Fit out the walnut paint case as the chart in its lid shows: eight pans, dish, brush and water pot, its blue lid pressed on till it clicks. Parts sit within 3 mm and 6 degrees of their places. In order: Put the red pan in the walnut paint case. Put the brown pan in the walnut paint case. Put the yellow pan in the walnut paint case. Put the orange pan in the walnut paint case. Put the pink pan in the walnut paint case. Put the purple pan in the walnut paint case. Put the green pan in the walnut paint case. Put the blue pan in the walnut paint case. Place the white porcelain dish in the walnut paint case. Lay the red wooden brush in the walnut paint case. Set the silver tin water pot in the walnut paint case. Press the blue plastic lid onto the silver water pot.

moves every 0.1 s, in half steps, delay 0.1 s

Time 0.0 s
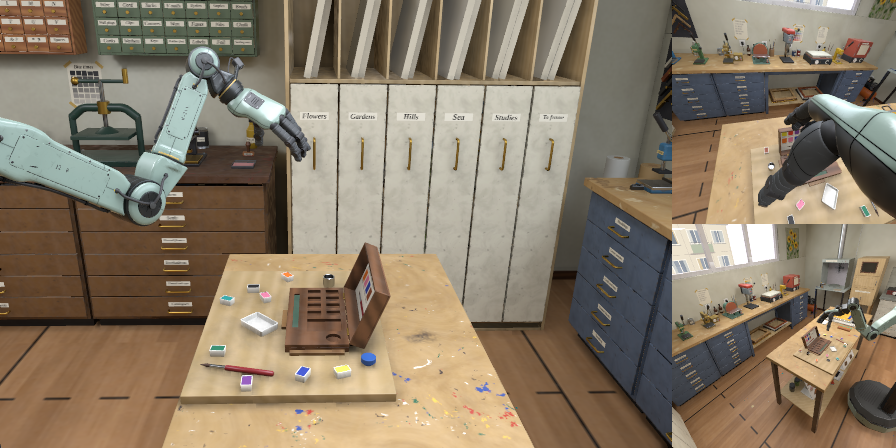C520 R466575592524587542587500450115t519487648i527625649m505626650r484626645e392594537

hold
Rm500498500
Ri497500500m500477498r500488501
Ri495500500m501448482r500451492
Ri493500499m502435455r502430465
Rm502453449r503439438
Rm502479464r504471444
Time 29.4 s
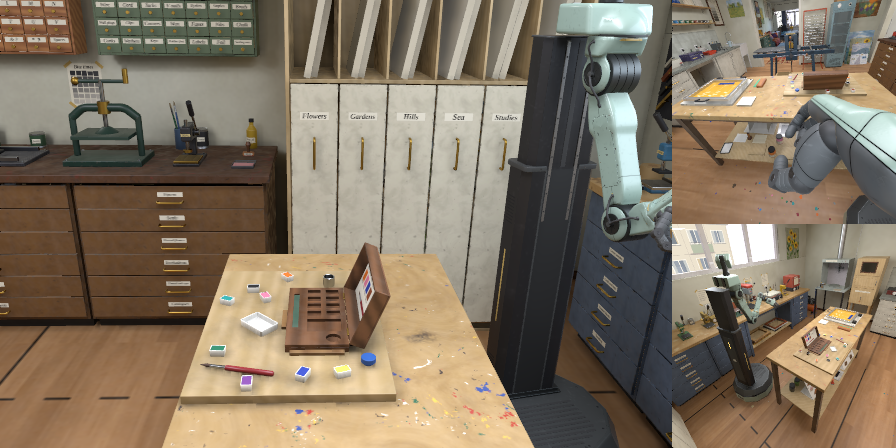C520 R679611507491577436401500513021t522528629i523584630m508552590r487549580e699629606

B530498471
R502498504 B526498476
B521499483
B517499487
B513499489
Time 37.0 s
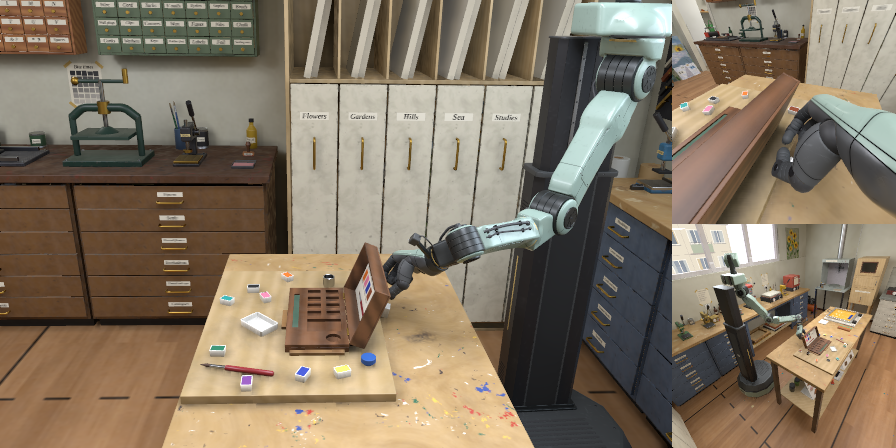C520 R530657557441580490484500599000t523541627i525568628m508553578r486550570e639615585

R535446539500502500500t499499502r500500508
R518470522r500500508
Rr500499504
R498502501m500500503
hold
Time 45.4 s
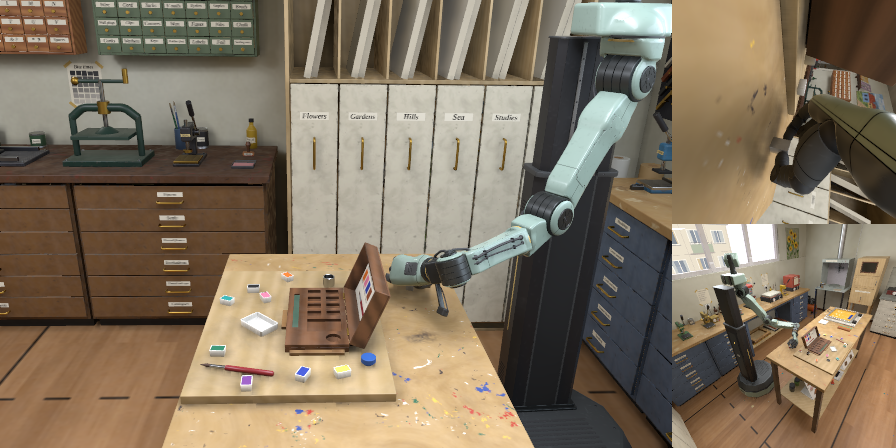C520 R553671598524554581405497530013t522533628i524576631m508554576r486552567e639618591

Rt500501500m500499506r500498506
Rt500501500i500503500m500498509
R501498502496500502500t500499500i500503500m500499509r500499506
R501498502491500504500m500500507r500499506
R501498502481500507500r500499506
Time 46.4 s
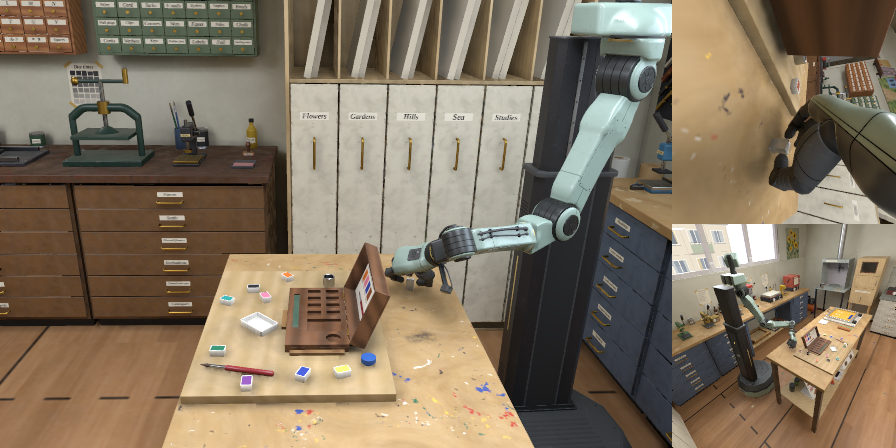C520 R553672598516579560405497530018t522530629i523582631m508552590r486549579e648625600

R502500504466498512500
R502500504465500511500
R502500504465500511500
R502500504465498511500
R502500504465498511500
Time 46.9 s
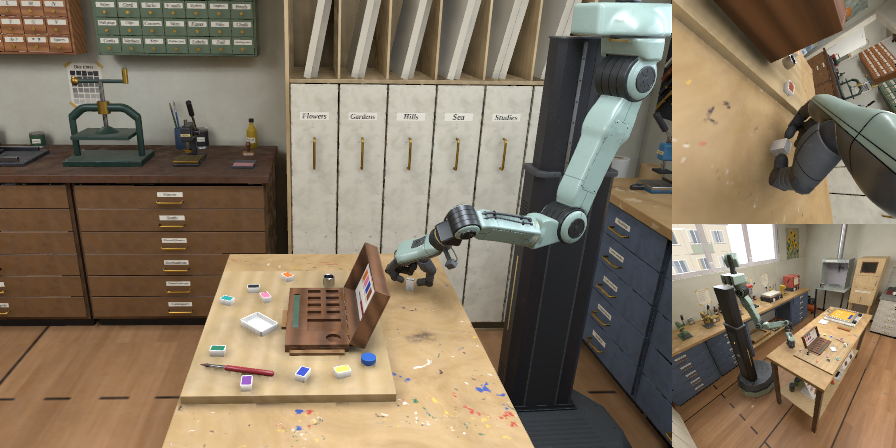C520 R553672598506595530405496530018t522530629i523582631m508552590r486549579e657630609

R502500504465500511500
R502502504465500511500r500500501
R502502504465498511500
R502502504463498511500
R502504504463500511500
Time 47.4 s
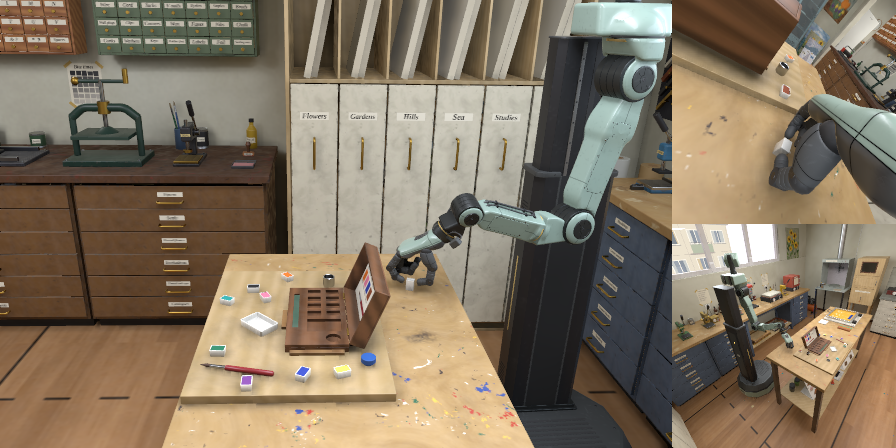C520 R553673597496600497405497530018t522530629i523582631m508552590r486549580e666634617

R502504504465500511500
R502504504466498512500
R501504502466498512500
R503506501465500511500
R503506501465500511500
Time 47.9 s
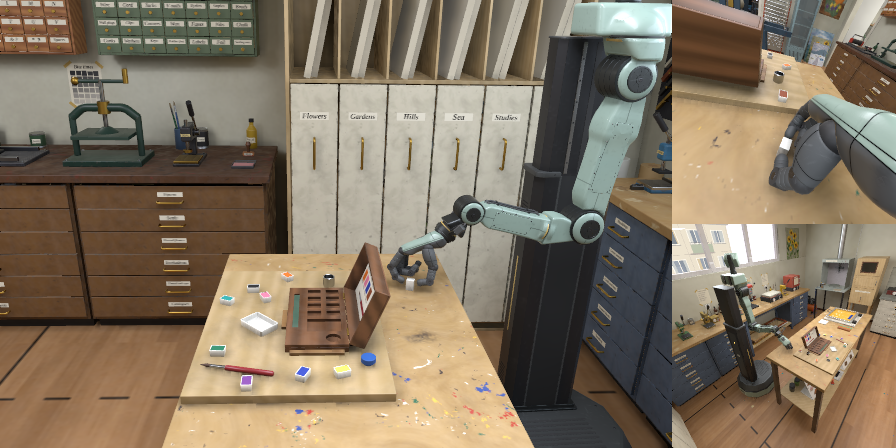C520 R553673596485592464405496530018t522530629i523582631m508552590r486549580e675636622

R502506504468498511500
R502502504477500507500
R501502502487500504500
R498500501495500503500
hold
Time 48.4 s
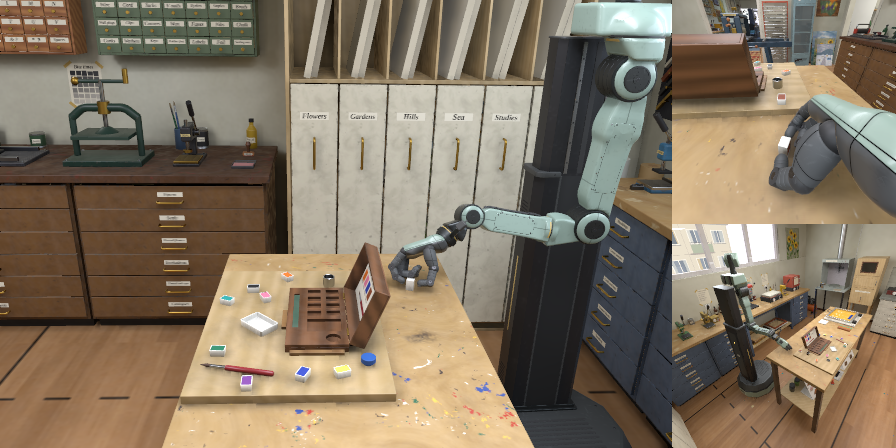C520 R553674596479581445405496530018t522530629i523582631m508552590r486549580e681636624

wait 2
R500502500500502500500i500499500
R500504500500504500500t500503500i500497499m500500499r500500498
R501506502500504500500t500501500i500498500m499500500r500499500
R501504502500504500500t500501500i500499500m499500500r500499500
Rt500503499i500497499m500500498r500500499
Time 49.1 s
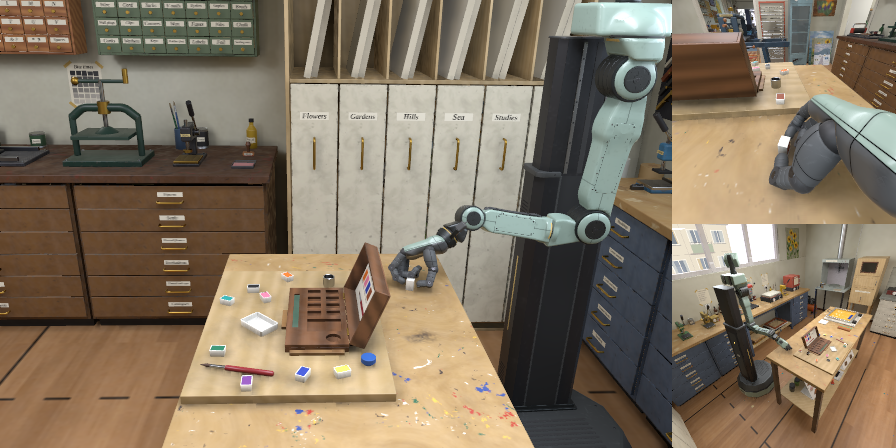C520 R553675596478581445405496532015t522532629i523580630m508552589r486548579e681636624

Rt500499500i500499500m501500500r500501500
Rt500500501i500501500
Rt500502501i500498501r500500501
Rt500504500i500495500
Rt500505499
Rt500504500i501495500
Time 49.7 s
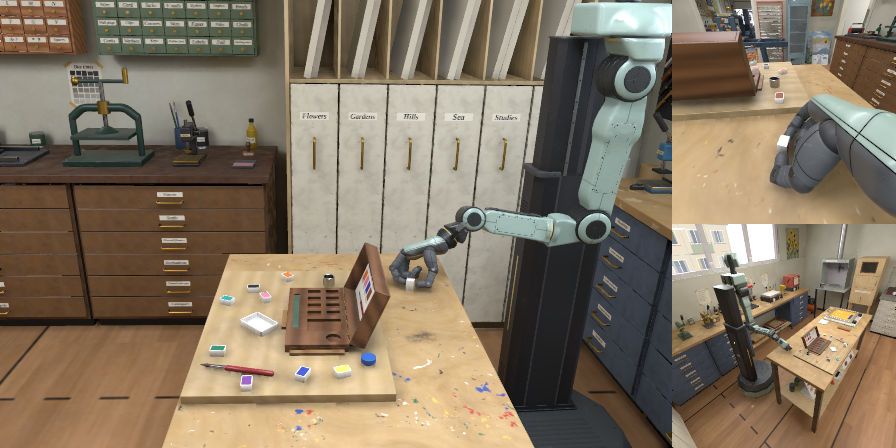C520 R553675596477581445406496533011t522534629i523577631m508552589r486549580e681636624

hold
Rt500499499i500498499
Rt500501498i500497498m500500497r500500497
Rt501502498i501496498m500500496r500500496
Rt501505498i501495498
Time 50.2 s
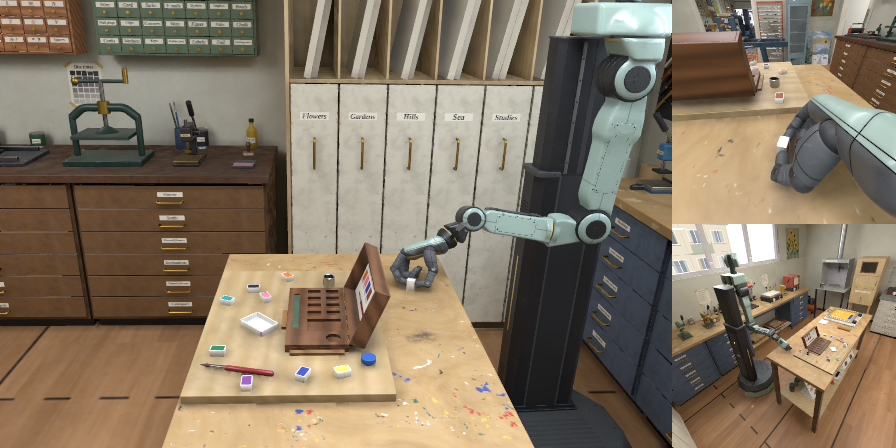C520 R553675596478581445406496533008t522535628i524574630m508552589r486548579e681636624

Rm500500496r500500497
Rt500504499m500500496r500500497
Rm500500496r500500497
Rm500500496r500501497
Rm500500496r500501497
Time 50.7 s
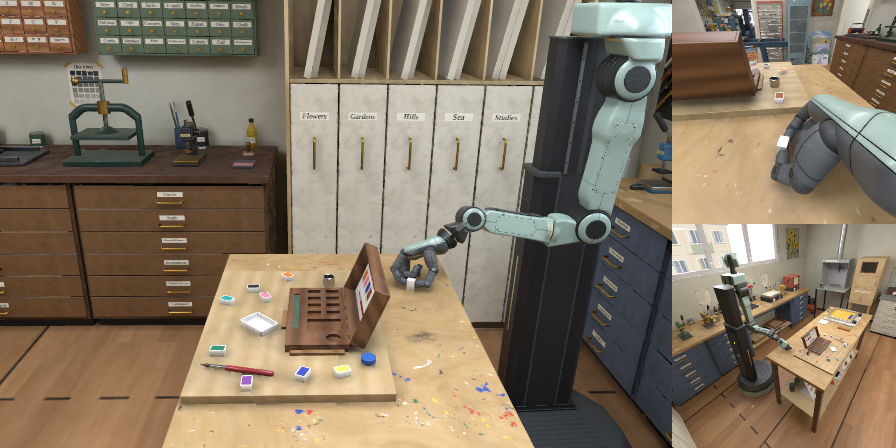C520 R553675596477581445406496533007t522537628i524573630m508552582r487549574e681636624

hold
R500498500m500501497r500501497
R502494499
R500482500502500499500
R495470503505498497500m500501499r500501498
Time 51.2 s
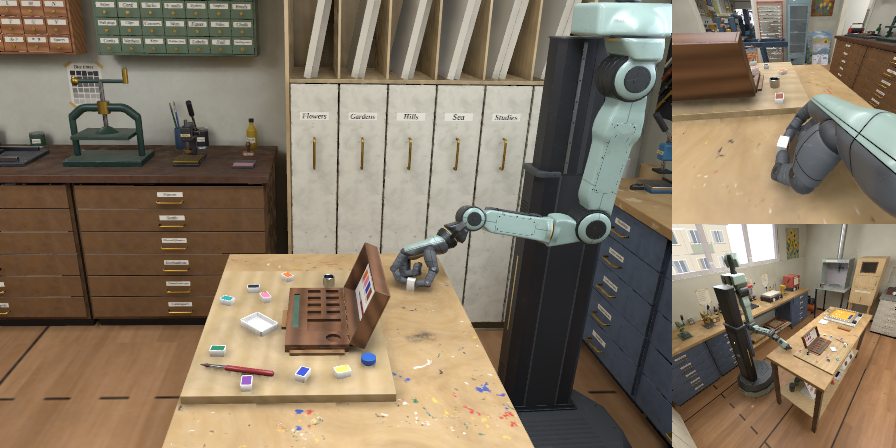C520 R553674596477581445406496533007t522537628i524573630m508553577r486550569e682636624

R485464510512492496500
R475464517520488495500
R469472522525484492500
R463484525530482492500
R461494526530482494500
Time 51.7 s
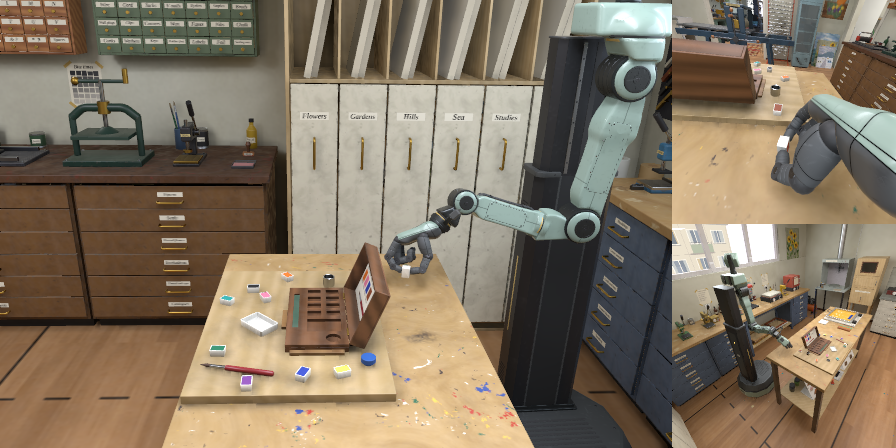C520 R549666600485588456403496525008t522537628i524573630m508554576r486551567e672635624

R461498526530482494500
R462498528533482495500
R464496527532482497500
R463498525532482497500
R463498525533482499500
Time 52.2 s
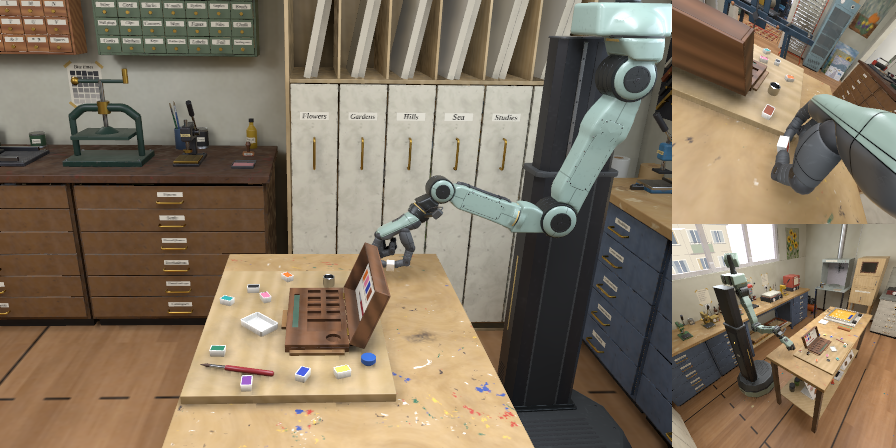C520 R538666609496598483400497506008t522537628i524573630m508554576r486551567e655631623

R463498525532482502500
R464498527530482503500
R464498527531482505500
R463498525531482505500
R463498525532482506500
